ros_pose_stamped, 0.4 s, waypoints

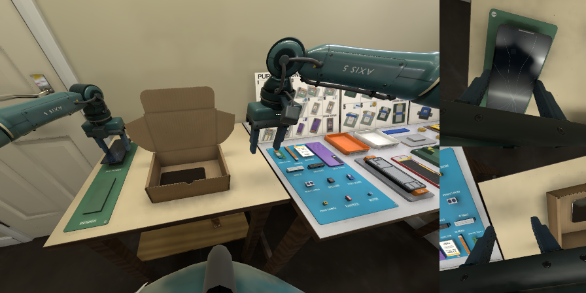R 429 -123 155, -1 -1 -100, -21 98 0, 58. L 563 401 42, 0 0 -100, 20 -98 0, 68. Base. Head 0 38. Camera 116 0 400, 79 0 -62, 0 -100 0
right_pose: {position: {x: 0.4291, y: -0.1229, z: 0.1548}, orientation: {x: 0.104, y: -0.995, z: 0.002, w: 0.005}}
right_gripper: {position: 0.0577}
left_pose: {position: {x: 0.5629, y: 0.4010, z: 0.0418}, orientation: {x: 0.995, y: 0.098, z: 0.001, w: 0.001}}
left_gripper: {position: 0.0679}
base: {forward: 0.0000, left: 0.0000, turn_left: 0.000}
head: {pan: 0.000, tilt: 0.662}

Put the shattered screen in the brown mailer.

left_pose: {position: {x: 0.5138, y: 0.3917, z: 0.1144}, orientation: {x: 1.000, y: -0.010, z: 0.003, w: 0.001}}
left_gripper: {position: 0.0579}
